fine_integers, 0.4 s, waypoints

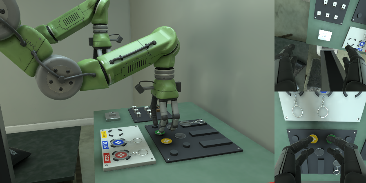R 432 -156 49, -1 0 -100, 13 99 0, 37, tips 18 -26 147, 18 26 147, -18 26 146, -18 -26 147. L 317 154 192, 0 0 -100, 0 -100 0, 126, tips 18 74 147, 18 -74 147, -18 -74 147, -18 74 147. Base. Camera 131 -707 319, 35 90 -25, 93 -37 -3
43193,-15619,4932,-2041,-31239,-20,3669,1839,-2628,14674,1842,2641,14651,-1842,2648,14632,-1842,-2612,14661,31745,15445,19154,-31415,0,14,12610,1842,7401,14657,1842,-7408,14653,-1842,-7408,14653,-1842,7409,14653,0,0,0

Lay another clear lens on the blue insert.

48773,-16859,4308,-2682,-31267,-30,3694,1839,-2609,14671,1842,2620,14643,-1842,2603,14626,-1842,-2611,14658,31662,15412,19176,-31416,-1,10,12610,1842,7401,14657,1842,-7409,14653,-1842,-7408,14653,-1842,7409,14653,-57,2,-2
